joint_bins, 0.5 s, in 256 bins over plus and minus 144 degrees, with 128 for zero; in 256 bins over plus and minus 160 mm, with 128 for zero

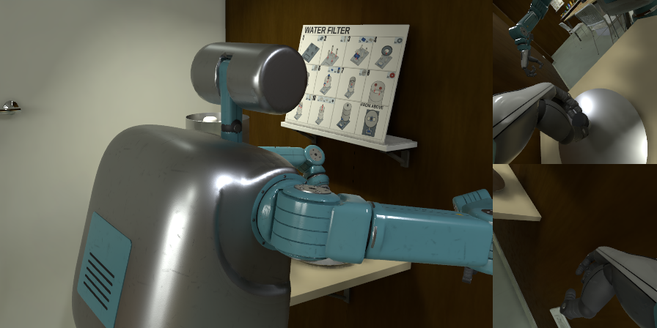R joints 96 30 -90 77 -117 52 -146, 686 -128 72, 0 0 -100, 93 36 0, 20, tips 16 23 106, 17 72 108, 6 43 74. L joints 90 38 -77 46 116 -84 -91, 616 295 55, 0 0 -100, 8 100 0, 26, tips 16 -25 124, 24 -66 125, 6 -67 125. Torso joints 167. Base. Camera -396 -864 618, 53 82 -23, 84 -54 1

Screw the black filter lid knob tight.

128 128 128 128 128 128 128 53 128 128 128 128 128 128 128 128 128 128 128 128 128 128 128 128 79 127 146 133 129 117 131 128 118 131 128 128 128 128
